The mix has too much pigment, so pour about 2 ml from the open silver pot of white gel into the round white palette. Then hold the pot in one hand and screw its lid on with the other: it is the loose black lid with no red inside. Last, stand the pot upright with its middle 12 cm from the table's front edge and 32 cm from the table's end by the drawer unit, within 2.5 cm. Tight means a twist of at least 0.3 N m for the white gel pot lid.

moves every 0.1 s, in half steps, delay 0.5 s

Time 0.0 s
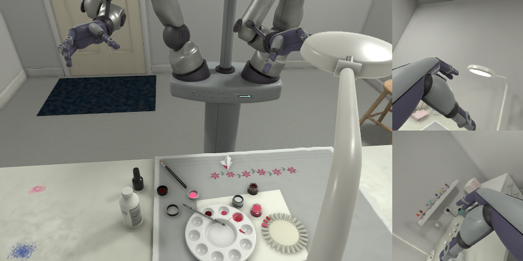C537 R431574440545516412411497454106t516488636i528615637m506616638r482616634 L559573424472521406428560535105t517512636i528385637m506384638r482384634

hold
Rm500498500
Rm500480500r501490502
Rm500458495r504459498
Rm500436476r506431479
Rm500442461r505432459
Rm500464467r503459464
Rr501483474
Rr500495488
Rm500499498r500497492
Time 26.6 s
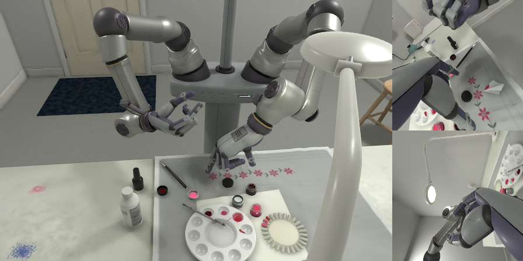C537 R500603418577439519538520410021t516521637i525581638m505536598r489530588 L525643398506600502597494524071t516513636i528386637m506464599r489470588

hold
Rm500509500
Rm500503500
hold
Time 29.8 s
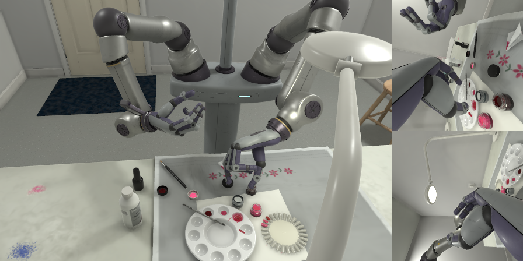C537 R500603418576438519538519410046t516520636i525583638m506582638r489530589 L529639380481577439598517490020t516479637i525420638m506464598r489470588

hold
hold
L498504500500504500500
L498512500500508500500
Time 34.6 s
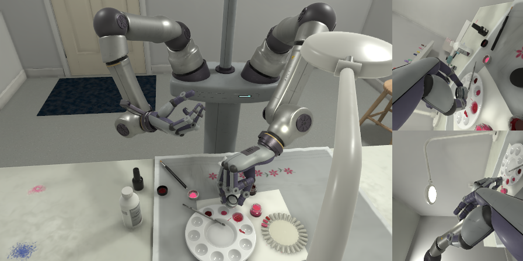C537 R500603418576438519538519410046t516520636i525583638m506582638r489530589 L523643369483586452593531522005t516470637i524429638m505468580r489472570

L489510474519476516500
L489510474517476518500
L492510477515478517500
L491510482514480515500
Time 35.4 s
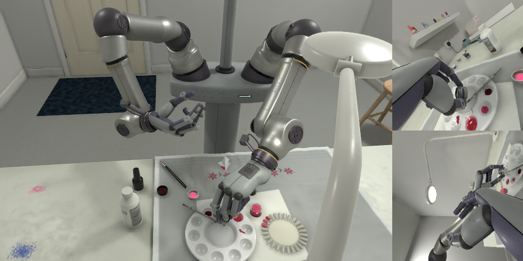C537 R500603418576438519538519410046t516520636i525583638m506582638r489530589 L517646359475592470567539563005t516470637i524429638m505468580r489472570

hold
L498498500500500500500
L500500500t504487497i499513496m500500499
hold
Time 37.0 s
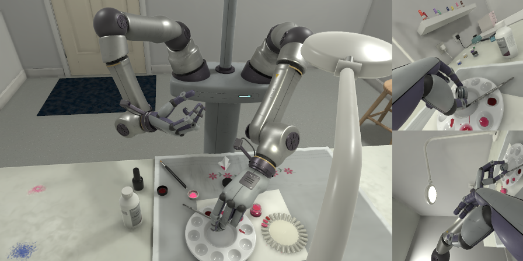C537 R500603418576438519538519410046t516520636i525583638m506582638r489530589 L515648355469592475555538575005t517471637i524429638m505468579r489472570

L506498499510500522500t501487497
L506500499509500518500
L502500500508500516500
L503500497506500515500
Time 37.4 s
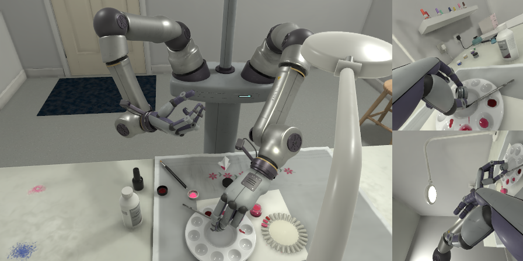C537 R500603418576438519538519410046t516520636i525583638m506582638r489530589 L515648355464591478553539576005t517471637i524429638m505468579r489472570

L502500500505500513500
L502500500505500513500
L504500499505500513500
L503502497505500511500
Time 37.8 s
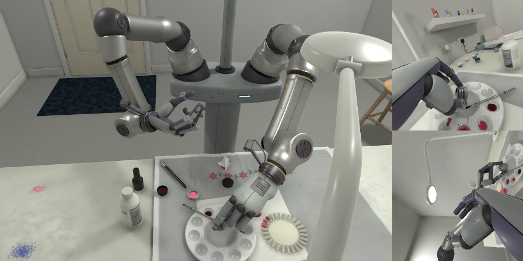C537 R500603418576438519538519410046t516520636i525583638m505582638r489530589 L516647355451586484546541579005t516471637i524429638m505468579r489472570

L501500498504500509500
L502500500504500507500
hold
hold
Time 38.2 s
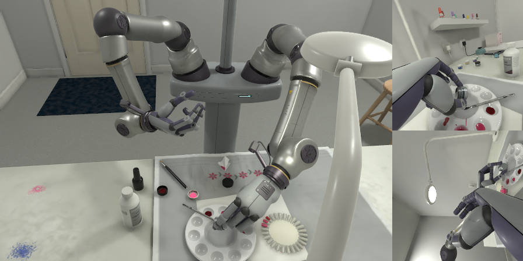C537 R500603418576438519538519410046t516520636i525583638m505582638r489530589 L516647355442581488541542581005t516471637i524429638m506468579r489472570

hold
L500500500500500502500
hold
hold
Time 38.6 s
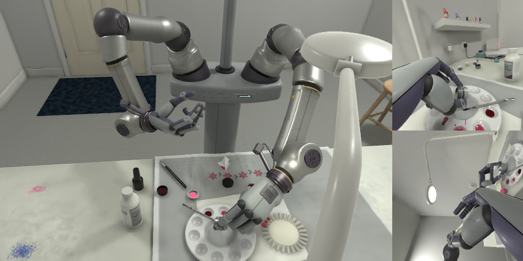C537 R500603418576438519538519410046t516520636i525583638m506582638r489530589 L517647355437577490538542582005t516471637i524429638m506468579r489472570

hold
hold
hold
hold
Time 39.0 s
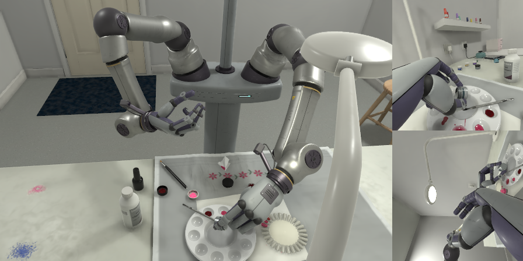C537 R500603418576438519538519410046t516520636i525583638m506582638r489530589 L517647355436576491538542582005t516471637i524429638m505468579r489472570

hold
hold
hold
hold
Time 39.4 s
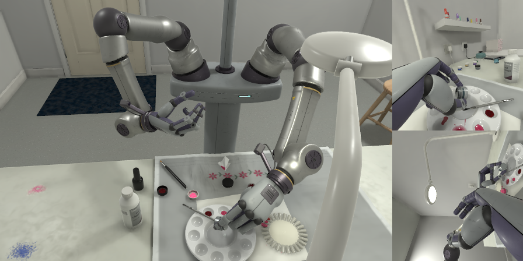C537 R500603418576438519538519410046t516520636i525583638m505582638r489530589 L517647355436576491538542582005t516471637i524429638m506468579r489472570

hold
hold
hold
hold
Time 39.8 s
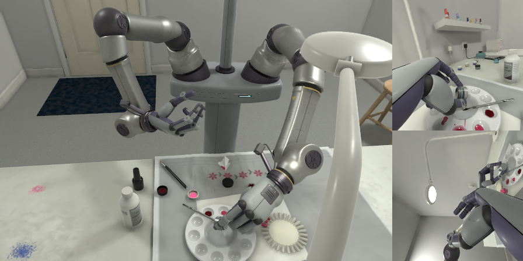C537 R500603418576438519538519410046t516520636i525583638m506582638r489530589 L517647355436576491538542582005t516471637i524429638m506468579r489472570

hold
hold
hold
hold
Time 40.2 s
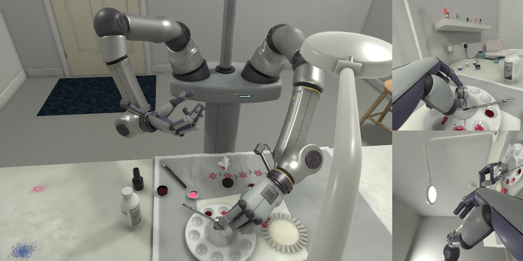C537 R500603418576438519538519410046t516520636i525583638m506582638r489530589 L517647355436576491538542582005t516471637i524429638m505468579r489472570

hold
hold
hold
hold
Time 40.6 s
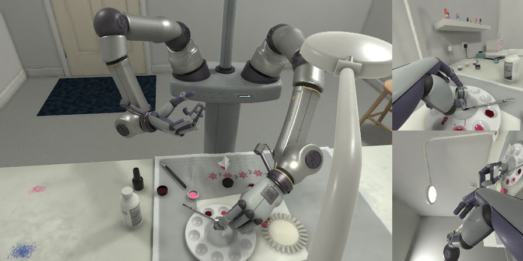C537 R500603418576438519538519410046t516520636i525583638m505582638r489530589 L517647355436576491538542582005t516471637i524429638m506468579r489472570

hold
hold
hold
hold
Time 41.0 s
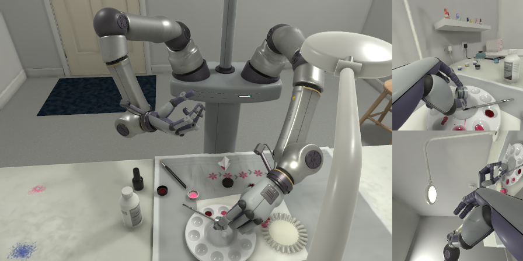C537 R500603418576438519538519410046t516520636i525583638m505582638r489530589 L517647355436576491538542582005t516471637i524429638m505468579r489472570

hold
hold
hold
hold
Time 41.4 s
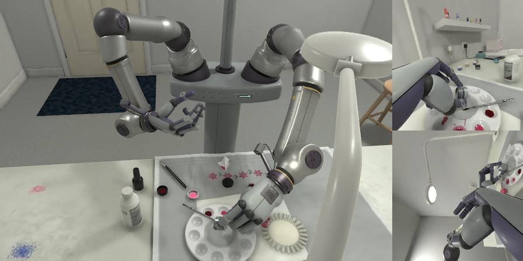C537 R500603418576438519538519410046t516520636i525583638m505582638r489530589 L517647355436576491538542582005t516471637i524429638m505468579r489472570

hold
hold
hold
hold
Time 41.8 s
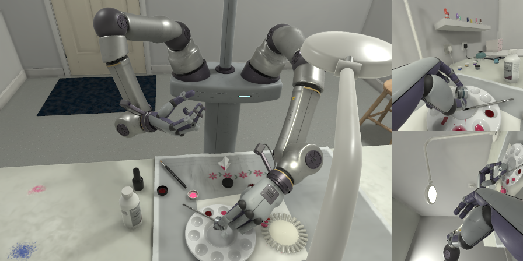C537 R500603418576438519538519410046t516520636i525583638m506582638r489530589 L517647355436576491538542582005t516471637i524429638m505468579r489472570

hold
hold
hold
hold
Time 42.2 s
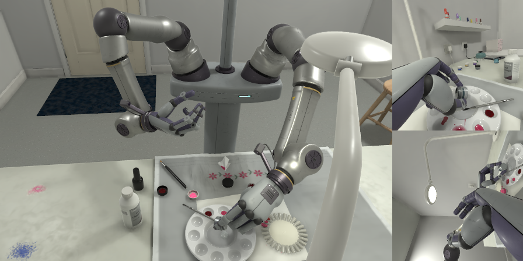C537 R500603418576438519538519410046t516520636i525583638m506582638r489530589 L517647355436576491538542582005t516471637i524429638m505468579r489472570

hold
hold
hold
hold
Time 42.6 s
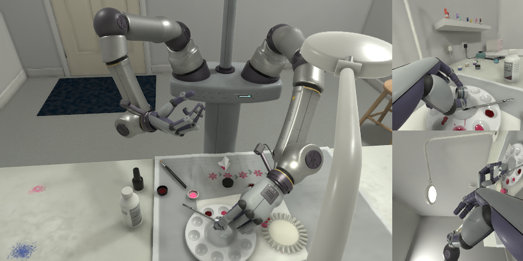C537 R500603418576438519538519410046t516520636i525583638m506582638r489530589 L517647355436576491538542582005t516471637i524429638m506468579r489472570

hold
hold
hold
Lt504487497
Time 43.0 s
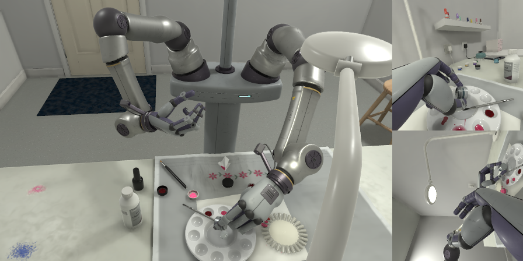C537 R500603418576438519538519410046t516520636i525583638m505582638r489530589 L517647355436576491538542582005t516471637i524429638m506468579r489472570

hold
hold
hold
hold
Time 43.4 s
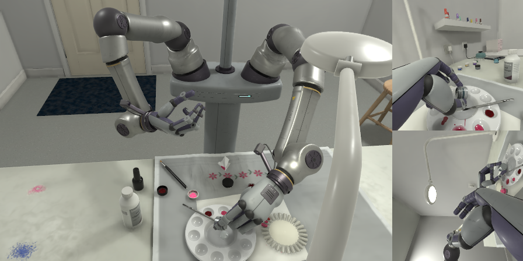C537 R500603418576438519538519410046t516520636i525583638m505582638r489530589 L517647355436576491538542582005t516471637i524429638m505468579r489472570

hold
hold
Lt501487497
hold
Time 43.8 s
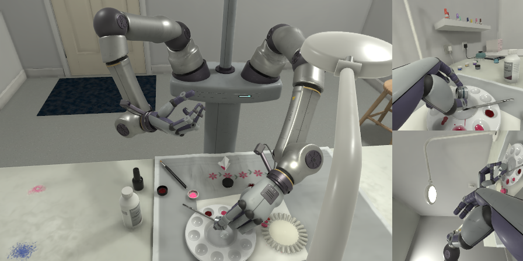C537 R500603418576438519538519410046t516520636i525583638m505582638r489530589 L517647355436576491538542582005t518471637i524429638m505468579r489472570

hold
L500500500500500498500
L498500500499500494500
L496500501495500489500
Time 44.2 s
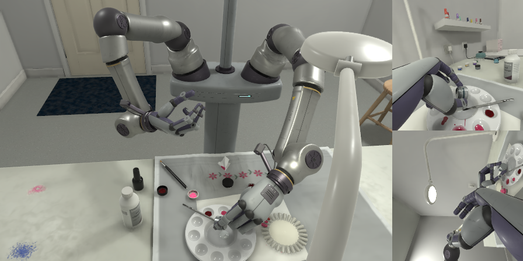C537 R500603418576438519538519410046t516520636i525583638m506582638r489530589 L517647355436576491538542582005t518471637i524429638m506468579r489472570

L496500501492500484500
L496498501491500480500
L494498501488500476500
L494498501487500472500
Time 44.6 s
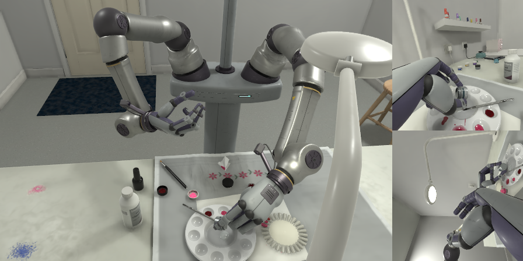C537 R500603418576438519538519410046t516520636i525583638m505582638r489530589 L517647355436576491538542582005t517471637i524429638m506468579r489472570

L495496503486500469500
L495490503486500470500
L495484503487500472500
L495472505490500478500
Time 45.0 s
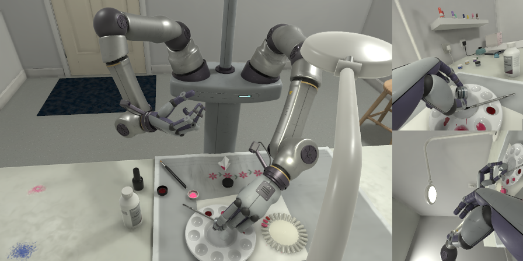C537 R500603418576438519538519410046t516520636i525583638m505582638r489530589 L516647355445582487543542580005t517471637i524429638m505468579r489472570

L495460512492502485500
L500446523495504495500
L501438537495504505500
L502432555496504516500
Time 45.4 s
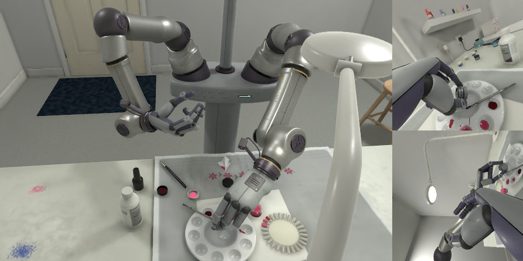C537 R500603418576438519538519410046t516520636i525583638m506582638r489530589 L516646355463590477551540576005t517471637i524429638m505468579r489472570

L502430572495506522500
L502430580492504525500
L499432587490500525500
L498436589487498522500
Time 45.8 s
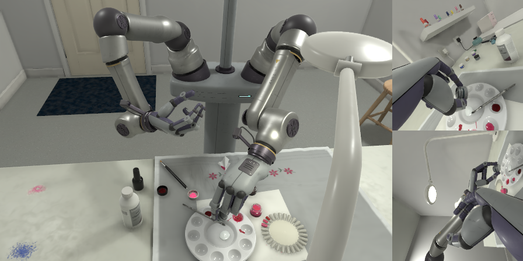C537 R500603418576438519538519410046t516520636i525583638m505582638r489530589 L515638358473592472557539573005t517471637i524429638m505468579r489472570

L499438591482494517500
L497438594479490514500
L495442594477488508500
L495446594476486502500
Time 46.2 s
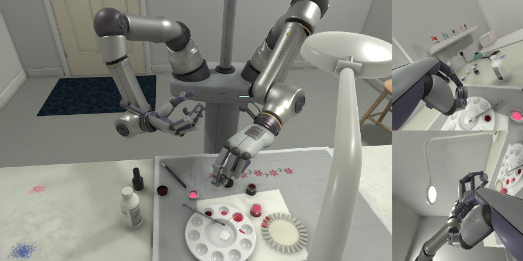C537 R500603418576438519538519410046t516520636i525583638m505582638r489530589 L516623372459585468552551569005t517471637i524429638m505468579r489472570

L495450594473484499500
L492456591471484493500
L490466583474484488500
L483480564479488489500
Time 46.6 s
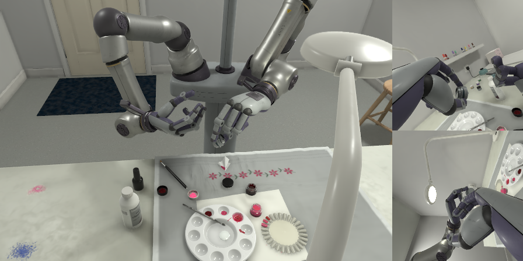C537 R500603418576438519538519410046t516520636i525583638m506582638r489530589 L515608391450574454540566563005t517471637i524429638m506468579r489472570

L476494543483492492500
L472508521490494494500
L473514507495498497500
L477514500
